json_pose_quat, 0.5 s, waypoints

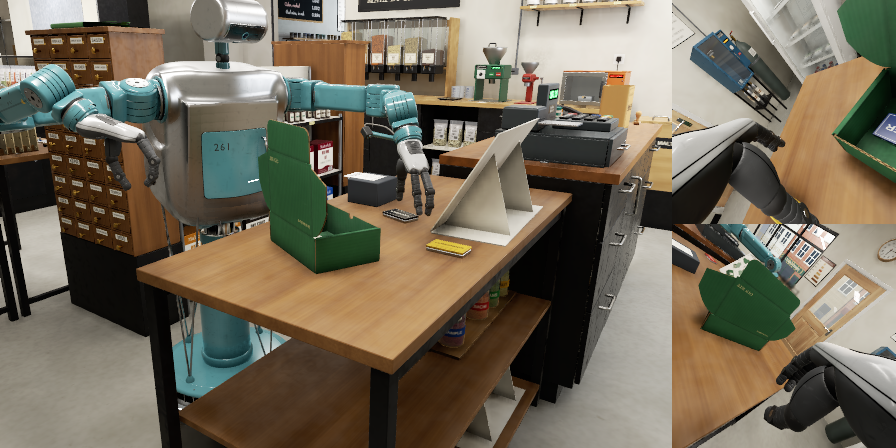R 499 -373 203, 14 15 -98, 65 73 21, 33, tips 15 23 125, 21 71 126, 4 71 125. L 695 157 121, -1 0 -100, -95 30 1, 96, tips 15 12 123, 21 -102 126, 4 -106 125. Base. Camera 1512 -651 425, -77 57 -30, 59 81 0
{"right": {"position": [0.499, -0.373, 0.203], "rotation": [0.037, 0.354, 0.930, 0.096], "gripper": 0.033, "thumb": [0.015, 0.023, 0.125], "index": [0.021, 0.071, 0.126], "middle": [0.004, 0.071, 0.125]}, "left": {"position": [0.695, 0.157, 0.121], "rotation": [0.003, 0.590, -0.808, -0.001], "gripper": 0.096, "thumb": [0.015, 0.012, 0.123], "index": [0.021, -0.102, 0.126], "middle": [0.004, -0.106, 0.125]}, "base": [0.000, 0.000, 0.000]}

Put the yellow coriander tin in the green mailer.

{"right": {"position": [0.499, -0.373, 0.204], "rotation": [0.038, 0.353, 0.930, 0.095]}, "left": {"position": [0.739, 0.238, 0.104], "rotation": [-0.003, 0.810, -0.587, -0.002], "index": [0.021, -0.105, 0.124], "middle": [0.004, -0.107, 0.125]}}
